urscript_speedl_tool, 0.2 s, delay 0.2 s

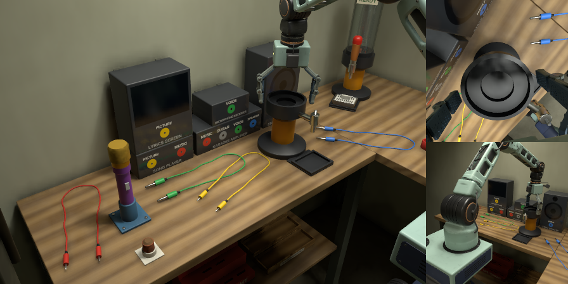R 218 512 1034, 1 100 0, 100 -1 -6, 138. Base. Camera 671, 0 53 85, 100 1 0

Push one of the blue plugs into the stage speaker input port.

speedl(in_tool([0.000, 0.001, 0.002, 0.00, 0.00, 0.00]), a=5)
rq_move(0)
set_base([0.000, 0.000, 0.00])
